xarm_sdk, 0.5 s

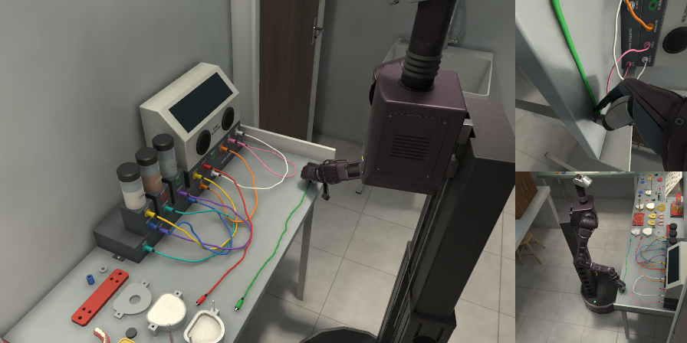R 260 -426 11, -13 -64 -76, 98 -21 0, 0, tips 12 31 104, 13 51 106, 6 37 56, -8 34 51, -17 33 46. Base. Camera 169 810 1012, 18 -76 -62, -97 -24 0
arm.set_servo_cartesian([259.9, -425.5, 11.5, 179.8, 40.7, 78.0])
arm.set_gripper_position(3)
arm.move_thumb(12.4, 30.7, 103.9)
arm.move_index(13.1, 50.5, 105.6)
arm.move_middle(5.8, 36.7, 56.1)
arm.move_ring(-8.0, 33.8, 50.8)
arm.move_little(-17.2, 33.1, 45.6)
base.move(0.0, 0.0, 0.0)

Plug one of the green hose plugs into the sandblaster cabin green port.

arm.set_servo_cartesian([272.2, -403.1, 61.3, 181.3, 40.4, 83.2])
arm.set_gripper_position(0)
arm.move_thumb(13.4, 42.6, 99.9)
arm.move_index(15.3, 35.5, 100.7)
arm.move_middle(5.9, 37.8, 52.6)
arm.move_ring(-8.2, 34.8, 47.8)
arm.move_little(-17.6, 33.6, 43.0)
